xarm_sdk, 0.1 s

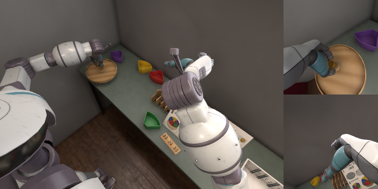R 610 -45 587, 41 74 -54, 88 -48 1, 119, tips 21 -14 152, 30 130 154, 6 130 154. L 549 631 122, 2 -13 -99, 6 -99 14, 38, tips 21 -29 153, 34 -87 155, 9 -87 155. Base. Camera 173 -271 1024, 39 42 -82, 73 -68 -1
right.set_servo_cartesian([609.8, -45.2, 587.0, 178.6, -57.3, 62.7])
right.set_gripper_position(850)
right.move_thumb(21.3, -13.6, 151.9)
right.move_index(29.9, 129.7, 153.6)
right.move_middle(5.8, 130.3, 154.5)
left.set_servo_cartesian([549.1, 631.1, 122.2, 172.2, -0.8, 3.5])
left.set_gripper_position(269)
left.move_thumb(21.1, -29.0, 153.4)
left.move_index(34.1, -87.0, 154.6)
left.move_middle(9.0, -87.2, 154.9)
base.move(0.0, 0.0, 0.0)

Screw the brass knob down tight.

right.set_servo_cartesian([610.0, -45.5, 586.0, 178.7, -57.3, 62.6])
right.move_thumb(21.2, -13.5, 151.9)
right.move_index(30.0, 129.5, 153.6)
right.move_middle(5.7, 130.2, 154.5)
left.set_servo_cartesian([547.7, 627.8, 120.2, 172.8, 0.1, 26.5])
left.set_gripper_position(238)
left.move_thumb(21.2, -30.1, 153.4)
left.move_index(34.1, -83.0, 154.6)
left.move_middle(9.0, -82.2, 154.9)
base.move(-0.1, 0.0, 0.0)
